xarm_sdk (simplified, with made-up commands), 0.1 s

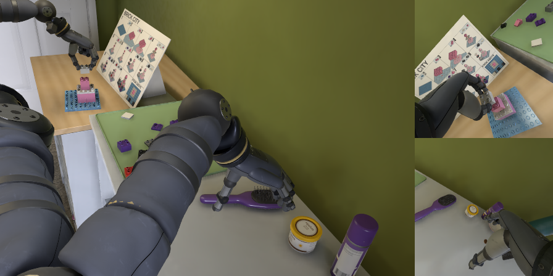R 370 -449 1051, 0 0 -100, 88 -48 0, 96, tips 15 -12 123, 21 106 124, 4 106 125, -13 107 122, -28 104 102. L 538 463 942, 1 0 -100, -90 43 -1, 25, tips 15 -26 124, 22 -67 125, 5 -66 125, -10 -43 56, -22 -42 51. Base. Camera -37 -701 1492, 62 56 -56, 71 -70 9
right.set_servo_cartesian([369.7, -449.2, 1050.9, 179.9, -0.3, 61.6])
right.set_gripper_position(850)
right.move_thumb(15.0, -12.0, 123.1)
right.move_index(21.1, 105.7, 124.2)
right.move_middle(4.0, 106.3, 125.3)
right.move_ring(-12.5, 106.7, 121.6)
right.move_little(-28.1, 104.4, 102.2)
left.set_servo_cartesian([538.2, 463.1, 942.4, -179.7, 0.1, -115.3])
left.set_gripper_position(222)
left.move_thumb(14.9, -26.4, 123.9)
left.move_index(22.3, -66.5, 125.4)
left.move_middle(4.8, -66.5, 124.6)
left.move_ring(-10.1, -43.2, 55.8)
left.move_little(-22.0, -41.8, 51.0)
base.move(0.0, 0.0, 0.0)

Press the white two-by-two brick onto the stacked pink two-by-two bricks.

right.set_servo_cartesian([370.0, -449.7, 1050.5, 179.9, -0.3, 61.6])
left.set_servo_cartesian([535.7, 470.2, 926.6, -180.0, 0.1, -114.9])
left.set_gripper_position(92)
left.move_thumb(18.4, -65.2, 106.1)
left.move_index(20.4, -44.6, 117.4)
left.move_middle(5.1, -47.5, 116.2)
left.move_ring(-10.4, -42.6, 55.9)
left.move_little(-21.3, -41.0, 50.9)
